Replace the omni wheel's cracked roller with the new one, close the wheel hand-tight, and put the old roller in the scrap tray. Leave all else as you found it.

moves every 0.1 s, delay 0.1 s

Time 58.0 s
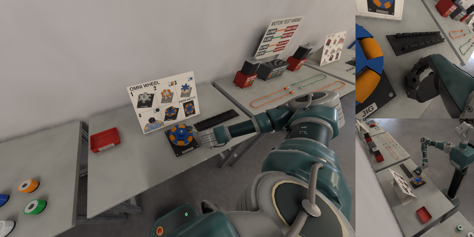C549 R541655341500600500554500584037t515522624i523574625m506574625r490540564l479540558e594560309 E474549

Rt501516497i499490499m500492498r500500497
Rr500500497l501501498
Rr500500497l501501498
R499497499i499491498r500500497l500501498
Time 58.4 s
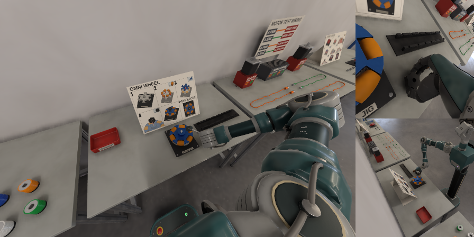C549 R541655341500600500554500584036t515522624i524573626m506573625r490540561l479540555e594560309 E474549

R499486499500497500500
R500472499500493500500t502516496r500501498l500500498
R500458499501489500500
R498450500501487500500r499501498l500501498
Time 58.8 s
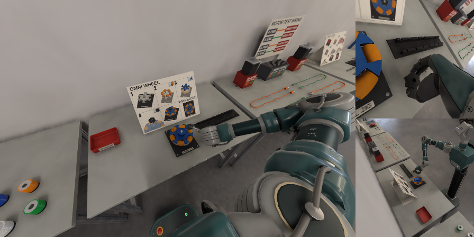C549 R541648341500600500549500587036t515522624i524572625m506573625r491540558l479541553e598558305 E474549

R490448502500486500500
R480453503500486500500
R465466505500486500500r500502499l500500499
R454480506500486500500
